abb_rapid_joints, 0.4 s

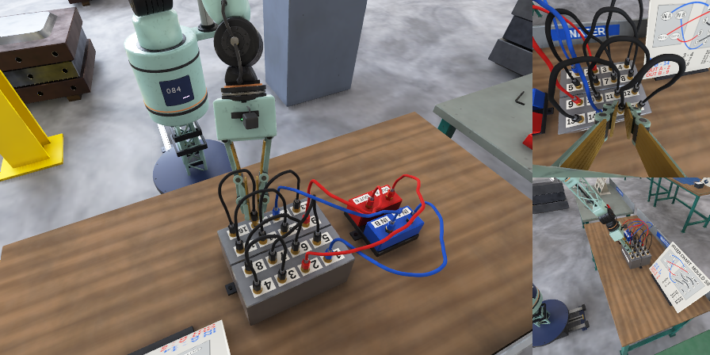R joints -5 41 104 -60 14 83, 950 18 164, 47 -16 -87, -35 -94 -1, 16. Torso joints 153. Base. Camera 1355 -116 721, -63 26 -73, 41 91 -3
MoveAbsJ [-5.5,41.3,104.3,-60.5,13.9,82.7], vmax, fine, tool0;
g_MoveTo 16.2;
Set_torso [152.7];
Set_base [0.0,0.0,0.0];

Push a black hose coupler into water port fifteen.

MoveAbsJ [-5.5,42.2,104.5,-64.8,13.3,87.1], vmax, fine, tool0;
g_MoveTo 0.0;
Set_base [-0.1,0.0,0.0];
